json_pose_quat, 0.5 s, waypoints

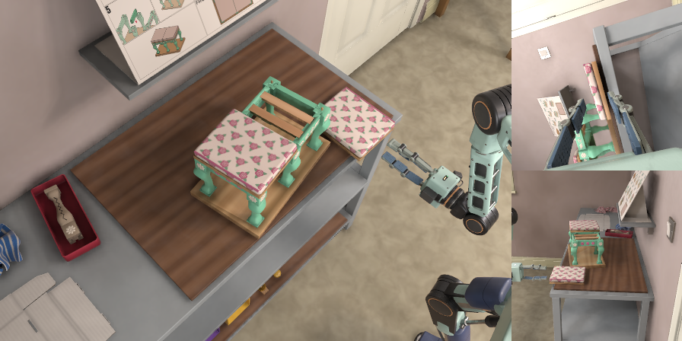R 479 -241 812, 99 -17 1, 1 1 -100, 52. Base. Camera 373 614 1966, 28 -44 -85, -82 -57 2
{"arm": {"position": [0.479, -0.241, 0.812], "rotation": [0.458, -0.452, 0.541, -0.541], "gripper": 0.052}, "base": [0.000, 0.000, 0.000]}

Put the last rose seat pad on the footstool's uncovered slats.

{"arm": {"position": [0.488, -0.247, 0.809], "rotation": [0.456, -0.453, 0.543, -0.540]}}
